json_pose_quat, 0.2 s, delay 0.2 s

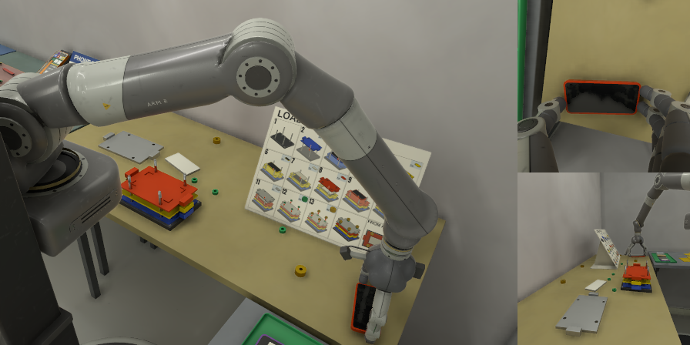R 332 -604 28, 2 0 -100, 99 15 2, 125, tips 0 -78 176, 30 70 178, 0 71 178, -30 102 174. Base. Camera -333 -577 794, 75 31 -58, 43 -90 7
{"arm": {"position": [0.332, -0.604, 0.028], "rotation": [0.005, 0.653, 0.757, 0.006], "gripper": 0.125, "thumb": [0.000, -0.078, 0.176], "index": [0.030, 0.070, 0.178], "middle": [0.000, 0.071, 0.178], "ring": [-0.030, 0.102, 0.174]}, "base": [0.000, 0.000, 0.000]}

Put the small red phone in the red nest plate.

{"arm": {"position": [0.332, -0.604, 0.032], "gripper": 0.110, "thumb": [0.000, -0.062, 0.178], "index": [0.030, 0.056, 0.179], "middle": [0.000, 0.061, 0.179], "ring": [-0.030, 0.100, 0.175]}}
